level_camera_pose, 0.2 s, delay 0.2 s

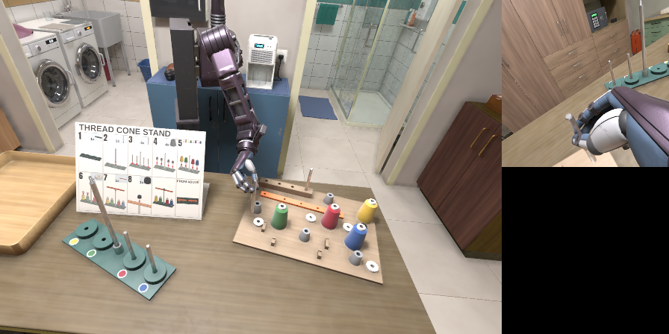R 42 501 551, 52 53 -67, -81 8 -58, 4, tips 12 29 105, 20 46 106, 6 46 105, -9 36 48, -18 34 44. Base. Camera 1516, 5 61 79, 100 -7 0
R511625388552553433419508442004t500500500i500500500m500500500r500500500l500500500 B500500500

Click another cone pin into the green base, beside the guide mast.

R510625388552553433419508443000t502509498i499494498m500497499 B555450376
